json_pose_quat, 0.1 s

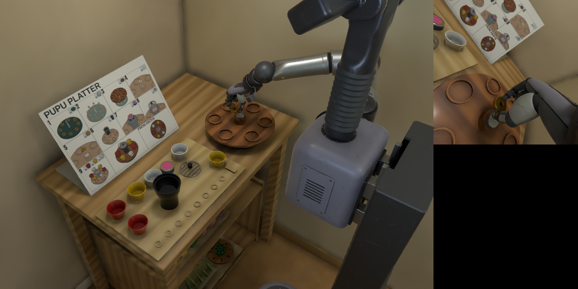R 499 -300 121, 0 0 -100, 100 7 0, 13, tips 13 21 104, 13 56 105, 5 38 53, -8 36 47. Base. Camera -109 624 975, 44 -59 -68, -80 -60 0
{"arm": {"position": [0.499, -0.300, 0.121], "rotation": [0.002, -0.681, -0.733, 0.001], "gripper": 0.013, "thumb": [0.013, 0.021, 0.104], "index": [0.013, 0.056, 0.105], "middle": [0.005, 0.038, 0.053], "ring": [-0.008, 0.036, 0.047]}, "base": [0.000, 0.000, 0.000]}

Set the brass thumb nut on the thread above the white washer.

{"arm": {"position": [0.491, -0.325, 0.117], "rotation": [0.002, -0.677, -0.736, 0.001], "gripper": 0.000, "thumb": [0.014, 0.035, 0.101], "index": [0.015, 0.042, 0.101], "middle": [0.005, 0.037, 0.054], "ring": [-0.008, 0.035, 0.047]}}
